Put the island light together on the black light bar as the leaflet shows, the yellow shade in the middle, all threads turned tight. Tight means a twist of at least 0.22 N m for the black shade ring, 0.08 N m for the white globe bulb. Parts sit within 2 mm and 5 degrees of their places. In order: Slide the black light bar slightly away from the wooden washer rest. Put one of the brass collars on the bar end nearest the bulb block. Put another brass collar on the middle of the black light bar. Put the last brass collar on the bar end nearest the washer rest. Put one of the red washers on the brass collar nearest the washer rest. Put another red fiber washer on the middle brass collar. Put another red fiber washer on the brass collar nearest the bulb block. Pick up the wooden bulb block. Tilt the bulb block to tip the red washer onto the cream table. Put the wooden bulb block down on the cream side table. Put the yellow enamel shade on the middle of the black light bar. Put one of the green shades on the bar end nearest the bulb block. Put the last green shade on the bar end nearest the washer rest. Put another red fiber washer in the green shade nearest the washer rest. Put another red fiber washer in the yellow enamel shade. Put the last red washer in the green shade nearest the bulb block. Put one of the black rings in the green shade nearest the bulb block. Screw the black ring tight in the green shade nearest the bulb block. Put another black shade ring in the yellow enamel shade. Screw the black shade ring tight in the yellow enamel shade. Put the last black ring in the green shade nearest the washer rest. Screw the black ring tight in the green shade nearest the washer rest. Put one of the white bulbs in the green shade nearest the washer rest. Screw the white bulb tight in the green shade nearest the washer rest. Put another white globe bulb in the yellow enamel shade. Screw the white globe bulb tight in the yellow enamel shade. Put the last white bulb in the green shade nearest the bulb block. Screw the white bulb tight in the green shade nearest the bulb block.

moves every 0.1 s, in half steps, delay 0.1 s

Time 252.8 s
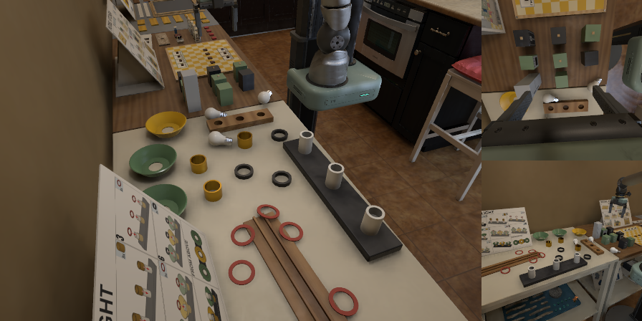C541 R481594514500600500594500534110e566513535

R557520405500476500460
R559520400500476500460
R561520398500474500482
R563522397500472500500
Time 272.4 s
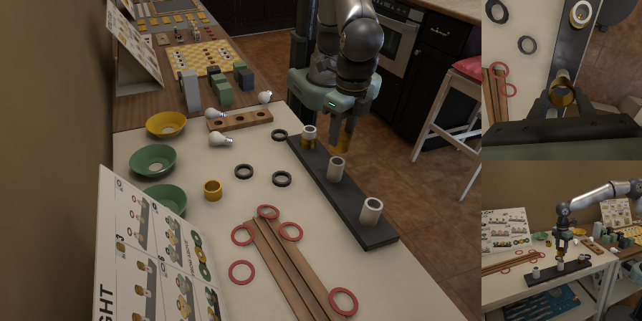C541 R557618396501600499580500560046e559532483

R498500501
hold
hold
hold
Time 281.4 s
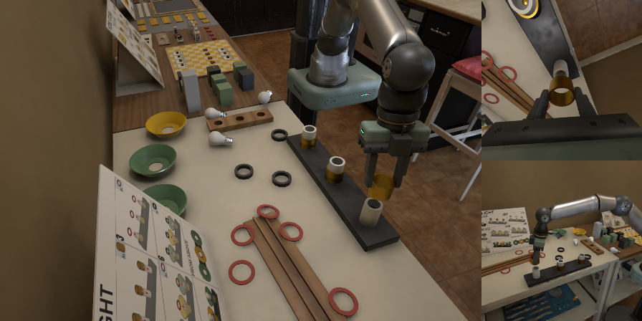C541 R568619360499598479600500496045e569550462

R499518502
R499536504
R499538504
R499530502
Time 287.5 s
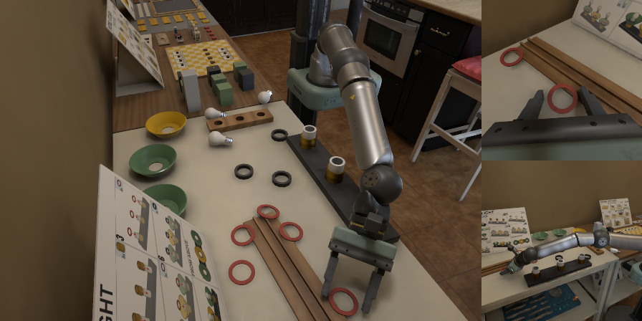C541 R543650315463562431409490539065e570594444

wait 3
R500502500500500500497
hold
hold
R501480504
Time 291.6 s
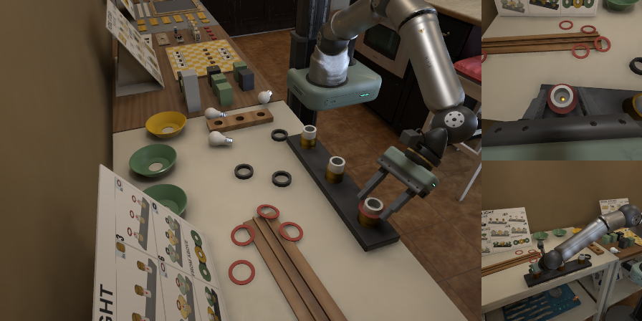C541 R566637360435570469455499590055e593555458

hold
hold
R500504500500500500510
hold
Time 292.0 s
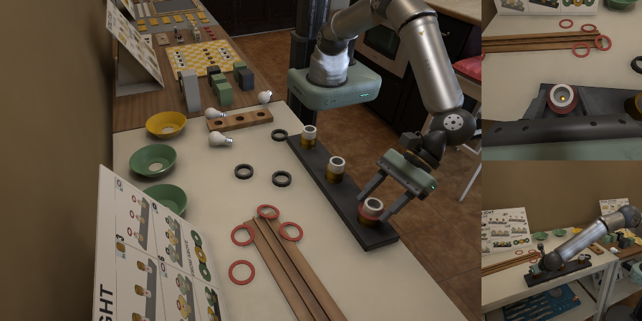C541 R566638360435569469455499589055e593556458

hold
hold
R500494500
R500472500
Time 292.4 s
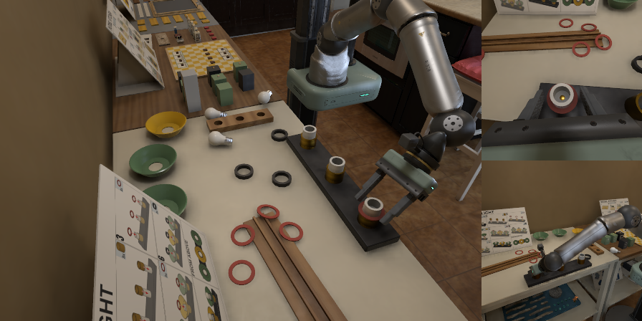C541 R566638360435569469455499589065e593556458

R492448500501500498500
R458450498504500493500
R419466495508500485500
R391496493511498480500
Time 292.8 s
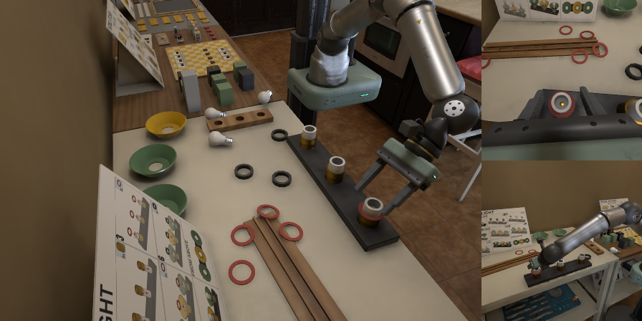C541 R560629359438573470455499589065e586551460

R381518495511498480500
R379530495509500481500
R389530494507498483500
R424534496506498486500
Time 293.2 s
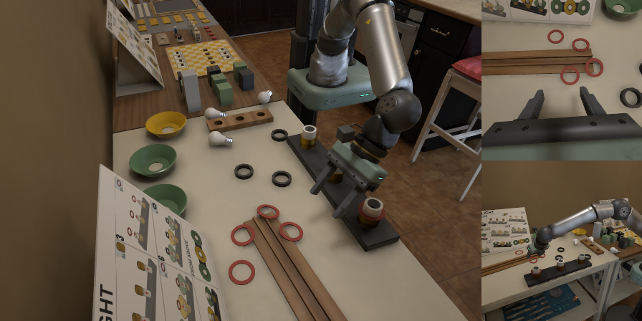C541 R534633358450583476455499589065e567557458

R462540499505500490500
R485526498
R496508499
hold
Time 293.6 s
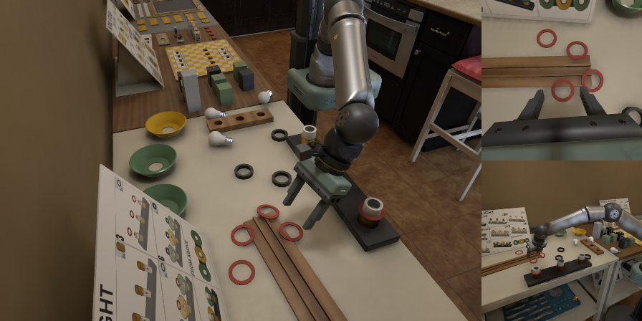C541 R525639358455587478454498589065e562561456

hold
R495518497497510503500
R491536497493520504500
R491546497494522506500
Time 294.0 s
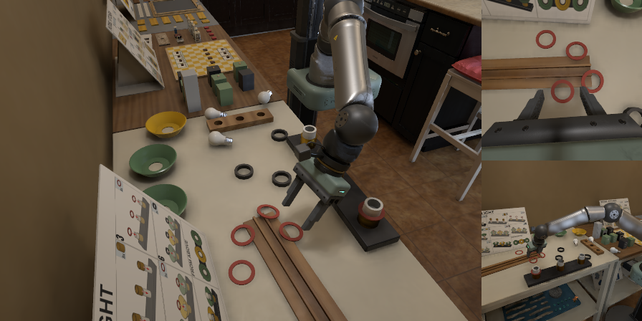C541 R525642358453586479459500591065e563564455

R489542497495520506500
R491534497497512503500
R493524498
hold
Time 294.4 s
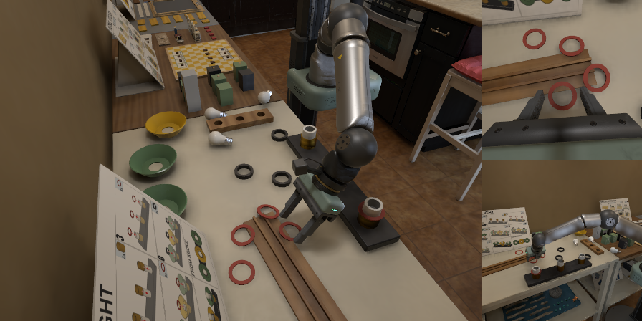C541 R523650357448584482470502595065e565570451

R500502500
R500500500500500500488
hold
hold
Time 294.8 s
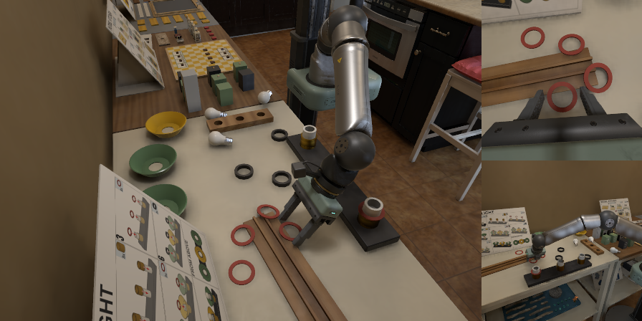C541 R522651357448584482470502595054e565570451

R500500500500500500497
hold
hold
R500500500500500500511
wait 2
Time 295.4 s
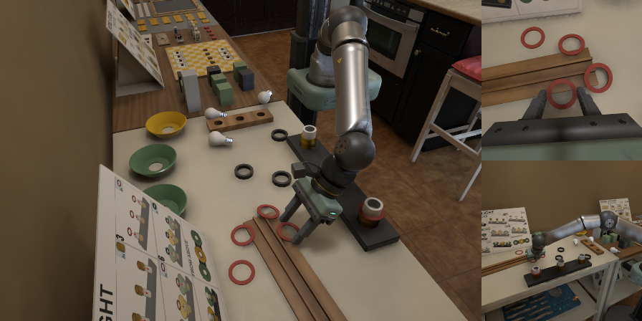C541 R522651357448584482470502595065e565570451

hold
R504486501
R512462505
R514448506
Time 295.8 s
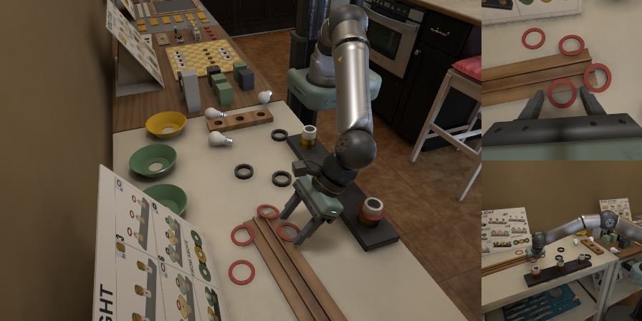C541 R524647357448584482470502595065e566568452

R514446506
R512460505
hold
R500498500
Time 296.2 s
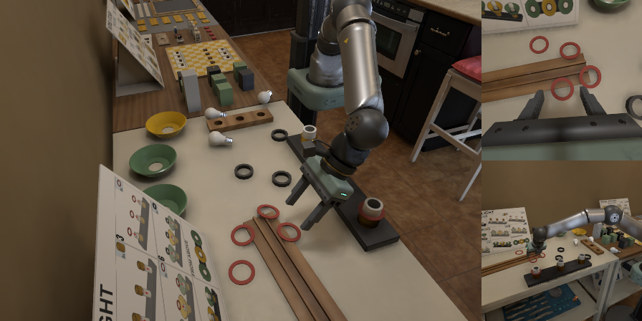C541 R526639358448584482470502595065e567563454

hold
hold
R495500497498520501500
R493498496494540502500
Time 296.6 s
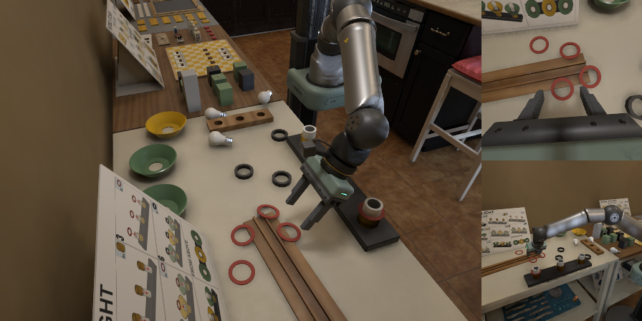C541 R525638358447583485476502597065e567565453

R497500497494544502500
R496498499495540504500
R498500499499524502500
R500500500500508500500
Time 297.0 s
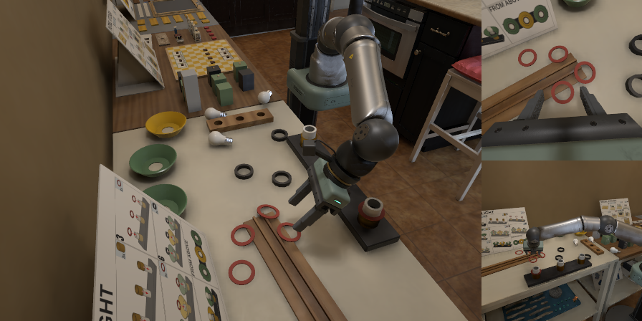C541 R525638357443582498504505600065e570577448

hold
hold
R495520497
R489540497
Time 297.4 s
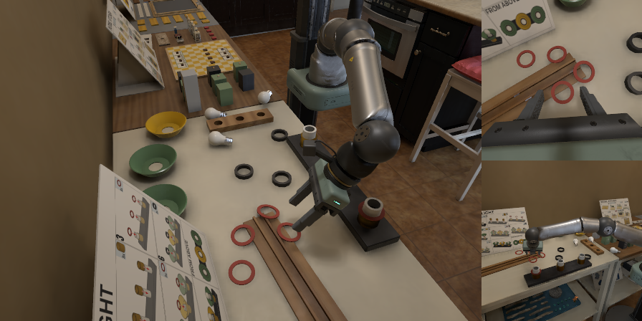C541 R524640357443582498504506600065e569578447

R487550498
R487544498498500501500
R489536497
R492524500
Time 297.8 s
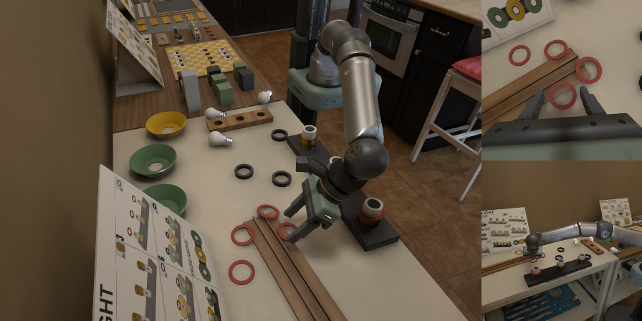C541 R521650357443582497504506600065e568583446

R498512499
hold
R500502500
R500502500500498500488
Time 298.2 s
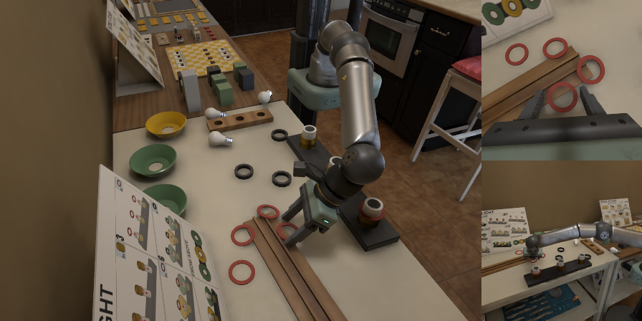C541 R521651357443582497504506600065e568584446

hold
hold
R500502500502500499497
hold
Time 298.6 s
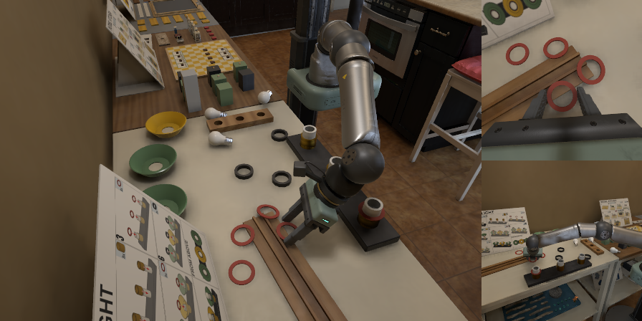C541 R521651357443582497503506600054e568584446

hold
R504478505
R510454514501498498500
R531438534502490493500e500398535
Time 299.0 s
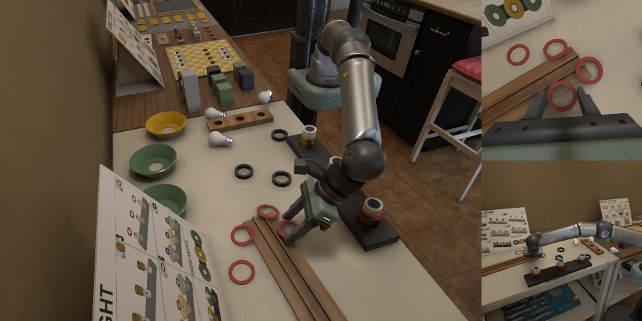C541 R522646358444583497503506600054e568578448

R552442559503484491500e505366557
R568446578503482491500e513364571
R574456584505480490500
R577460587507478489500
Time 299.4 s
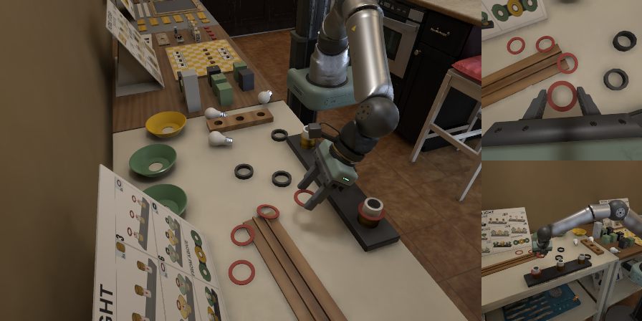C541 R536634374450586491489503599054e571549462

R577462587507478489500
R576466584505480490500
R568474578503482491500
R545502553504486493500
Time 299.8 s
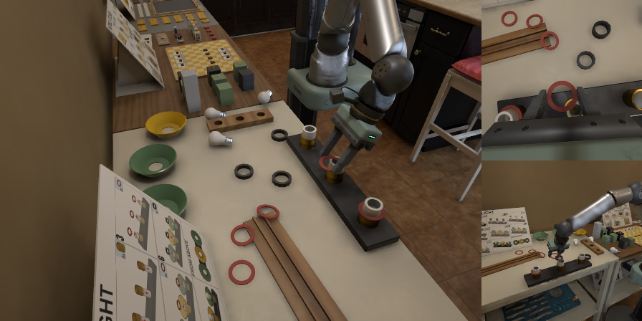C541 R552627392458590487473502596054e574531480

R523524527503492495500
R509524508
hold
R500500500502500499500
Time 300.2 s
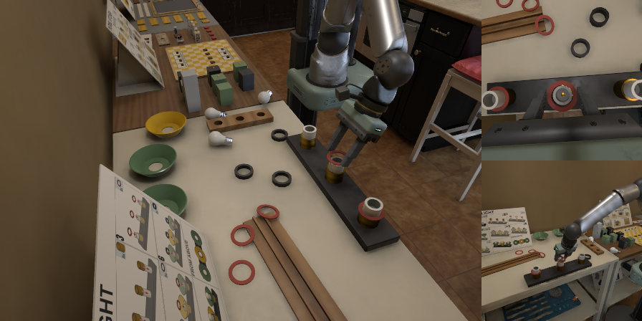C541 R556630396461591486470501595054e575530481

hold
hold
R499508498
R498516499
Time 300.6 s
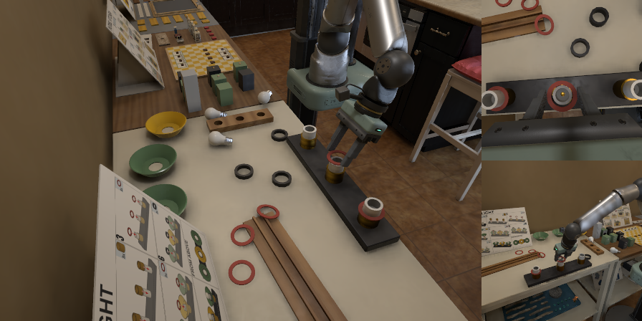C541 R555631396461591487469501595054e575531481

R498518501
R500514500
hold
R500502500
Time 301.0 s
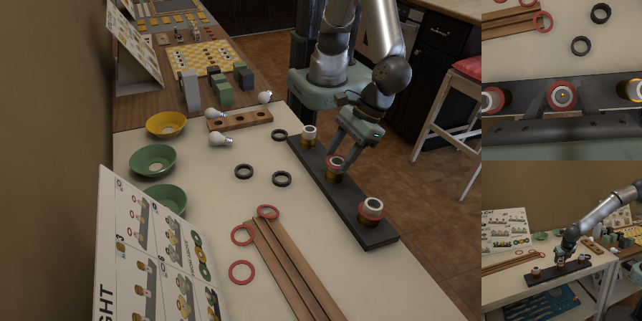C541 R555634396461591487469501595054e575532480

hold
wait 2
R500504500
R500510500
R500512500
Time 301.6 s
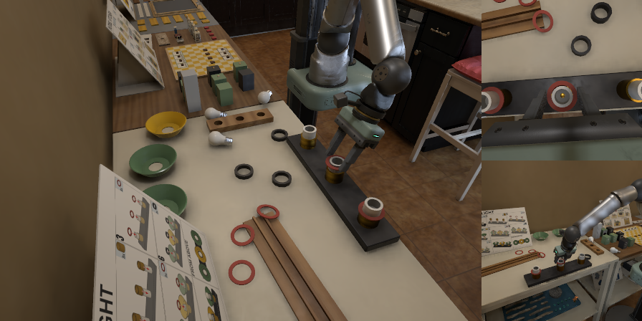C541 R555635396461591487470501595054e575532479

R500512500
R500510500
R500510500
R500512500
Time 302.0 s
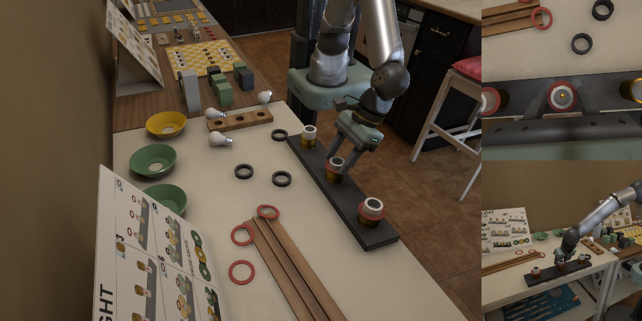C541 R555637396461591487469501595054e575533478

R500512500
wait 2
R500502500
hold
R500502500500500500510
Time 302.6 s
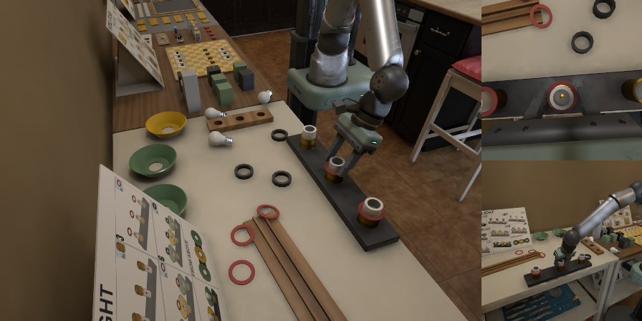C541 R555639396461591486469501595054e575533478

hold
hold
hold
R500496500
R500476500
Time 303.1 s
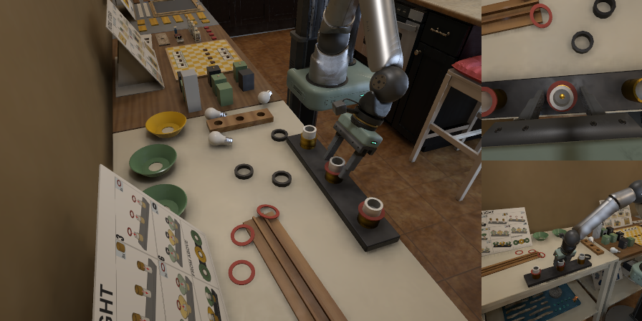C541 R555639396461591487469501595064e575533478

R496452495498498501500
R475444472495492504500
R448450447494486508500
R427478426491482511500
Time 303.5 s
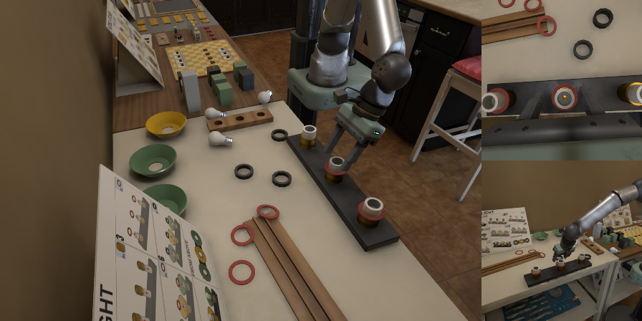C541 R551629392459590482465503594064e573532480

R417502413489478512500
R413514407488476514500
R411516408486476517500
R411514408487476519500
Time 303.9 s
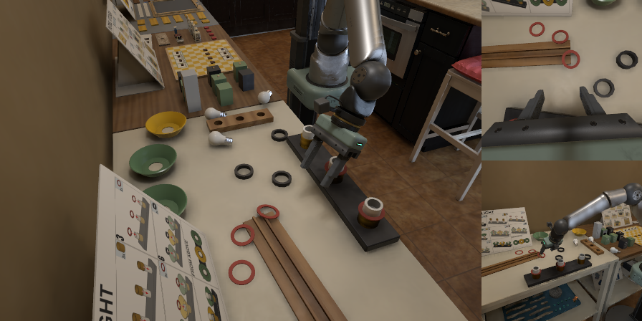C541 R533629372455584469450505586064e566541470

R411512408489478518500
R413512407489478518500
R413514407487478519500
R416514411489480518500
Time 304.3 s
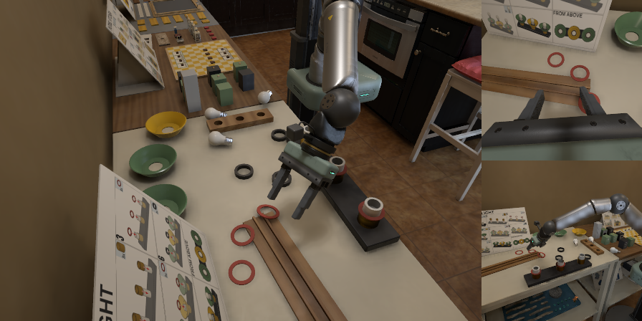C541 R513632352451574455435504576064e557557460

R423516419491484517500
R448526445491488513500
R474534470492490509500
R492520488
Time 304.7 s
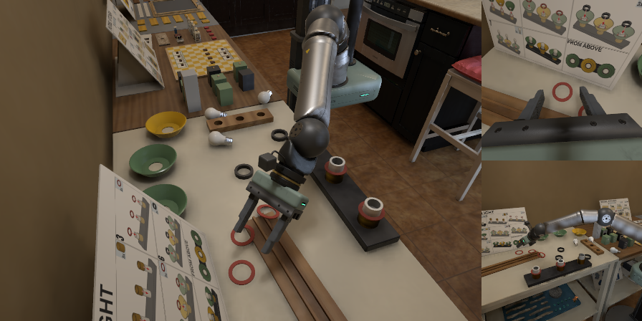C541 R499637338449566445427501569064e551573454

R498506494
hold
hold
R496522495501500502500
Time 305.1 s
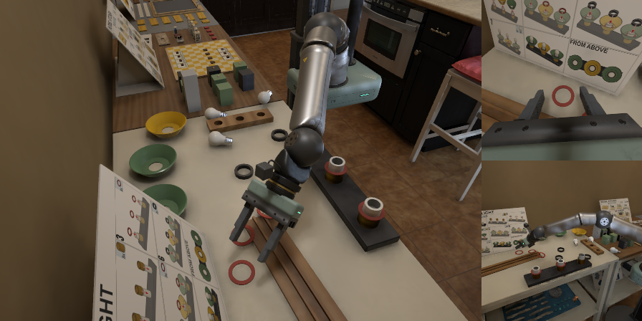C541 R498638336449565443426501567064e551574453

R490542488
R485552484
R485548484
R490540486
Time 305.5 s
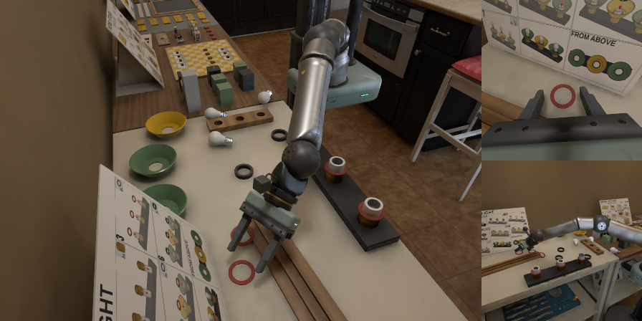C541 R496647334448564444426500568064e550586450

R493526492
hold
R498504499
hold
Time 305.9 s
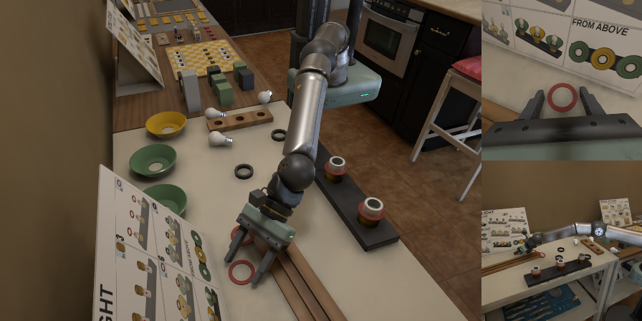C541 R495651332448564443426500567064e550590449

R498504499500502500489
hold
R500504500500500500497
hold
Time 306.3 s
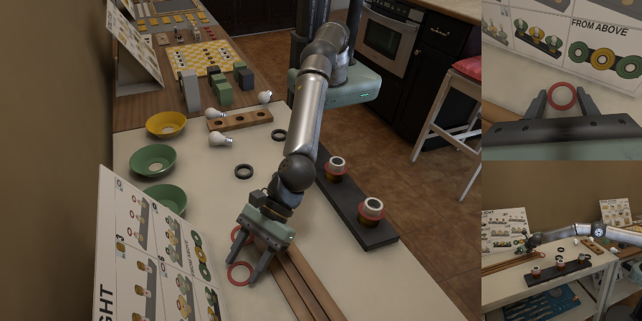C541 R495651332448564444427500568054e550590449

hold
R500504500500500500512
hold
hold
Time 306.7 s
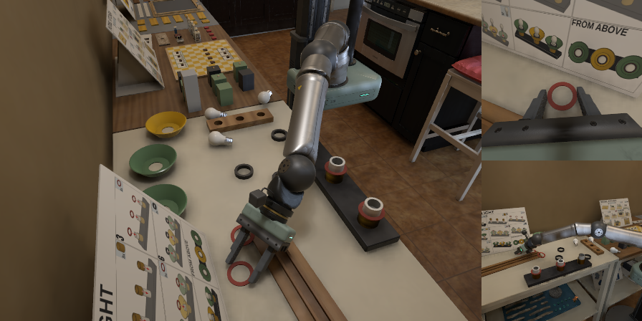C541 R494651332448564443427500568065e550590449

hold
R500502500
R506488505
R509472510
R515454514
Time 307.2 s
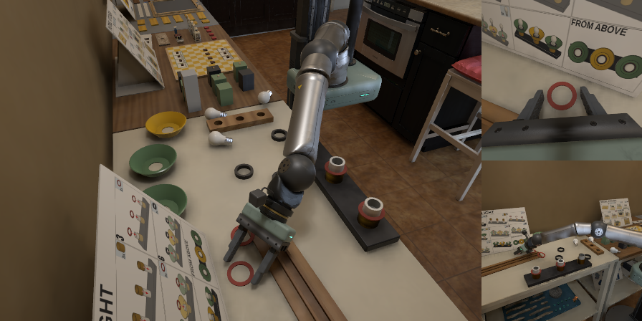C541 R495650333448564443427500568066e551585450

R515452516
R513458515
R510468512
R504482505
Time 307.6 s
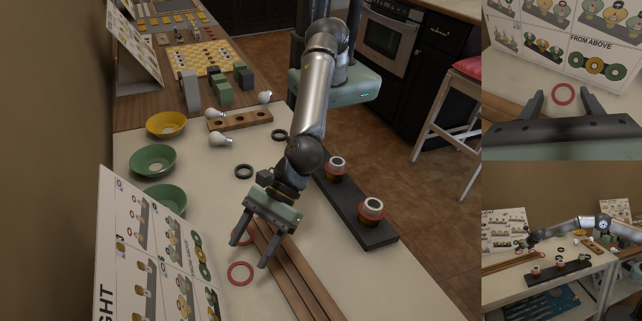C541 R498640336448564443427500568066e553574453

R501494502
hold
hold
R493520492
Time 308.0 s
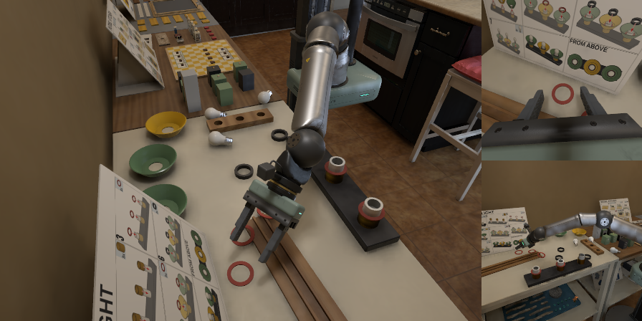C541 R499639337448564443427500568066e553574453

R484540482
R481552479502500499500
R482548481
R487538485
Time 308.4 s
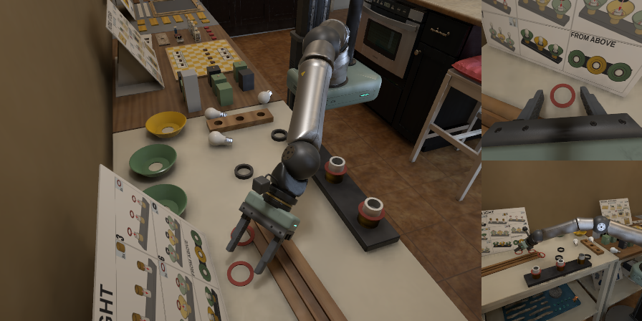C541 R495647333448565444427500568066e550588450

R493524490
R496510495
hold
hold
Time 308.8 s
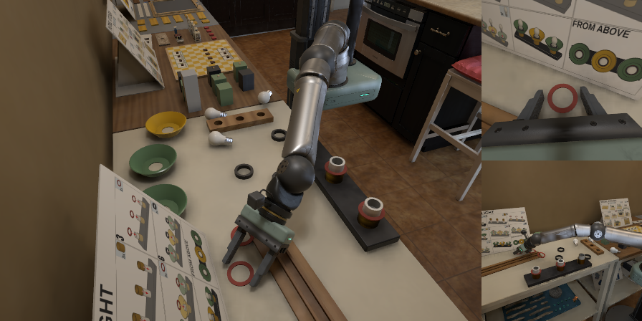C541 R494651332448564444426500568066e550593449

R500504500500500500500
R500504500500500500487
hold
hold
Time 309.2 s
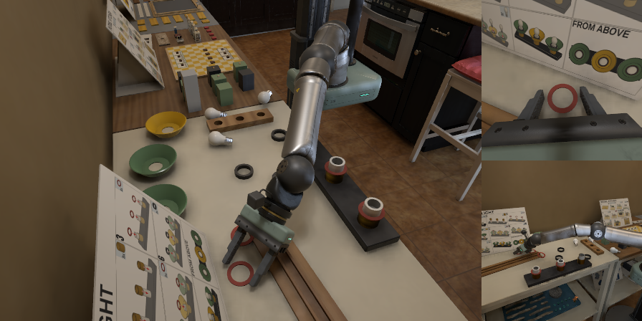C541 R494651332448564444426500568054e550593449

hold
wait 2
R501480504502502499500
R505454511501506498500
R519434536501514498500
